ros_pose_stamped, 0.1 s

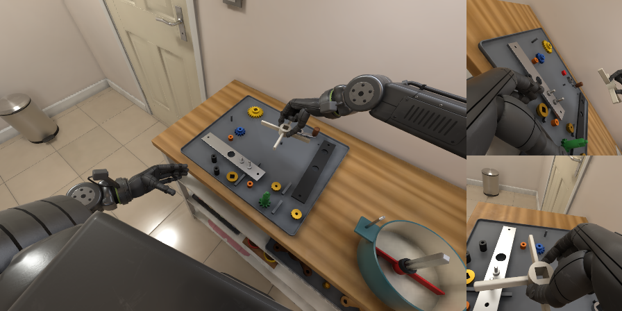R 523 60 183, -33 28 -90, 64 77 0, 14, tips 13 21 105, 12 58 105, 6 38 53, -8 35 48, -18 35 43. L 299 266 126, 29 -96 -3, -89 -28 36, 81, tips 13 10 103, 18 -89 104, 3 -90 105, -11 -90 102, -24 -88 86. Base. Camera 119 31 586, 54 24 -81, 41 -91 0
right_pose: {position: {x: 0.5229, y: 0.0600, z: 0.1833}, orientation: {x: -0.331, y: -0.917, z: -0.078, w: 0.210}}
right_gripper: {position: 0.0138}
right_thumb: {thumb_x: 0.0125, thumb_y: 0.0213, thumb_z: 0.1046}
right_index: {index_x: 0.0122, index_y: 0.0578, index_z: 0.1051}
right_middle: {middle_x: 0.0055, middle_y: 0.0377, middle_z: 0.0527}
right_ring: {ring_x: -0.0079, ring_y: 0.0346, ring_z: 0.0478}
right_little: {little_x: -0.0180, little_y: 0.0346, little_z: 0.0430}
left_pose: {position: {x: 0.2992, y: 0.2655, z: 0.1258}, orientation: {x: 0.646, y: -0.314, z: 0.474, w: 0.509}}
left_gripper: {position: 0.0806}
left_thumb: {thumb_x: 0.0126, thumb_y: 0.0104, thumb_z: 0.1033}
left_index: {index_x: 0.0177, index_y: -0.0890, index_z: 0.1043}
left_middle: {middle_x: 0.0033, middle_y: -0.0895, middle_z: 0.1052}
left_ring: {ring_x: -0.0106, ring_y: -0.0901, ring_z: 0.1021}
left_little: {little_x: -0.0237, little_y: -0.0879, little_z: 0.0857}
base: {forward: 0.0000, left: 0.0000, turn_left: 0.000}

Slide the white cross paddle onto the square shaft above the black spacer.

right_pose: {position: {x: 0.4749, y: 0.0658, z: 0.2078}, orientation: {x: -0.291, y: -0.930, z: -0.066, w: 0.216}}
right_gripper: {position: 0.0003}
right_thumb: {thumb_x: 0.0139, thumb_y: 0.0395, thumb_z: 0.0995}
right_index: {index_x: 0.0149, index_y: 0.0403, index_z: 0.1000}
right_middle: {middle_x: 0.0055, middle_y: 0.0377, middle_z: 0.0526}
right_ring: {ring_x: -0.0089, ring_y: 0.0356, ring_z: 0.0468}
right_little: {little_x: -0.0175, little_y: 0.0339, little_z: 0.0435}
left_pose: {position: {x: 0.2991, y: 0.2654, z: 0.1261}, orientation: {x: 0.646, y: -0.314, z: 0.474, w: 0.509}}
base: {forward: -0.0002, left: -0.0002, turn_left: 0.000}
